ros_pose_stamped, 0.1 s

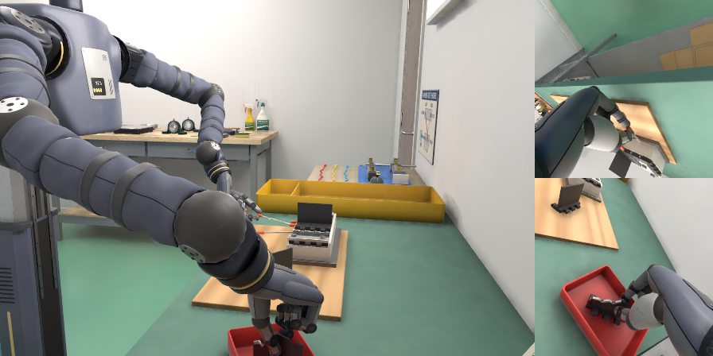R 589 -485 50, 3 6 -100, 68 73 6, 0, tips 15 39 124, 17 53 125, 6 45 63, -10 42 56, -22 41 51. L 468 132 48, 93 -10 -35, 33 63 70, 0, tips 15 -37 125, 16 -56 126, 6 -44 66, -10 -42 59, -21 -40 55. Base. Camera 630 -1007 373, -11 97 -19, 99 12 1
right_pose: {position: {x: 0.5889, y: -0.4848, z: 0.0503}, orientation: {x: 0.364, y: 0.931, z: 0.034, w: 0.001}}
right_gripper: {position: 0.0000}
right_thumb: {thumb_x: 0.0152, thumb_y: 0.0390, thumb_z: 0.1241}
right_index: {index_x: 0.0166, index_y: 0.0532, index_z: 0.1253}
right_middle: {middle_x: 0.0064, middle_y: 0.0455, middle_z: 0.0629}
right_ring: {ring_x: -0.0099, ring_y: 0.0421, ring_z: 0.0559}
right_little: {little_x: -0.0218, little_y: 0.0415, little_z: 0.0507}
left_pose: {position: {x: 0.4684, y: 0.1322, z: 0.0484}, orientation: {x: 0.377, y: 0.729, z: 0.207, w: 0.533}}
left_gripper: {position: 0.0000}
left_thumb: {thumb_x: 0.0154, thumb_y: -0.0372, thumb_z: 0.1248}
left_index: {index_x: 0.0161, index_y: -0.0556, index_z: 0.1258}
left_middle: {middle_x: 0.0062, middle_y: -0.0441, middle_z: 0.0663}
left_ring: {ring_x: -0.0096, ring_y: -0.0417, ring_z: 0.0586}
left_little: {little_x: -0.0211, little_y: -0.0403, little_z: 0.0547}
base: {forward: 0.0000, left: 0.0000, turn_left: 0.000}

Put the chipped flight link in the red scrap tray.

right_pose: {position: {x: 0.5890, y: -0.4847, z: 0.0504}, orientation: {x: 0.364, y: 0.931, z: 0.034, w: 0.001}}
right_thumb: {thumb_x: 0.0151, thumb_y: 0.0365, thumb_z: 0.1241}
right_index: {index_x: 0.0160, index_y: 0.0552, index_z: 0.1253}
right_middle: {middle_x: 0.0064, middle_y: 0.0450, middle_z: 0.0631}
right_ring: {ring_x: -0.0104, ring_y: 0.0417, ring_z: 0.0566}
right_little: {little_x: -0.0212, little_y: 0.0410, little_z: 0.0509}
left_pose: {position: {x: 0.4681, y: 0.1323, z: 0.0485}, orientation: {x: 0.377, y: 0.729, z: 0.207, w: 0.533}}
left_thumb: {thumb_x: 0.0165, thumb_y: -0.0441, thumb_z: 0.1228}
left_index: {index_x: 0.0171, index_y: -0.0494, index_z: 0.1237}
left_middle: {middle_x: 0.0062, middle_y: -0.0441, middle_z: 0.0661}
left_ring: {ring_x: -0.0098, ring_y: -0.0413, ring_z: 0.0586}
left_little: {little_x: -0.0213, little_y: -0.0403, little_z: 0.0542}
base: {forward: -0.0002, left: 0.0000, turn_left: 0.000}
